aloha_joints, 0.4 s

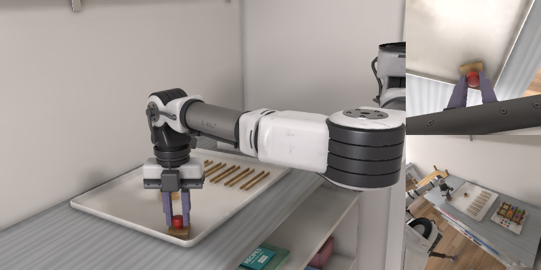R joints -92 92 88 111 87 91 47, 614 277 38, 0 0 -100, -92 -40 0, 22. Torso joints 607. Base. Camera 168 886 435, 50 -81 -29, -86 -51 -6
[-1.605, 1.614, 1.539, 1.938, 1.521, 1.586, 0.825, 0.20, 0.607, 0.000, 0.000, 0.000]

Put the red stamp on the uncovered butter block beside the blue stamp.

[-1.588, 1.655, 1.484, 1.942, 1.461, 1.622, 0.807, 0.13, 0.607, 0.000, 0.000, 0.000]
